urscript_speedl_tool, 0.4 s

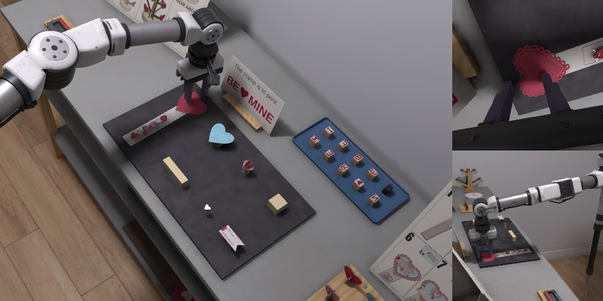R 13 1008 872, -5 100 -5, -82 -7 -56, 43. Base. Camera 1040, 7 82 57, 100 -9 0

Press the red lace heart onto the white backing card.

speedl(in_tool([-0.005, 0.015, 0.005, 0.00, 0.03, -0.48]), a=5)
rq_move(105)
set_base([0.000, 0.000, 0.000])
